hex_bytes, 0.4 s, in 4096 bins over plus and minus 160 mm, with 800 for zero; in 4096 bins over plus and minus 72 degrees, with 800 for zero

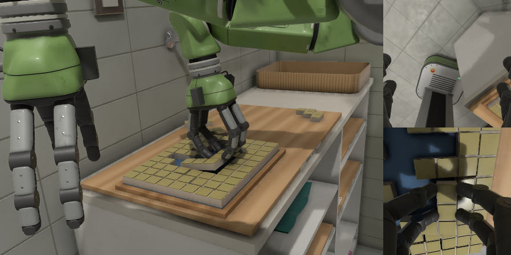R 39 268 655, 14 99 -10, 83 -17 -53, 19, tips 18 -18 146, 18 18 146, -18 17 146, -18 -18 146. L -144 162 347, 0 100 0, -14 0 99, 126, tips 18 74 147, 18 -74 147, -18 -74 147, -18 74 147. Base. Camera 330, -2 31 95, 100 8 0

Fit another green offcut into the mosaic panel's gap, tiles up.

7FE7F9842800800800F4B8007498468008EB85F8008F286C800709869800800800800800800000800800800800800800800800800800800800800800800
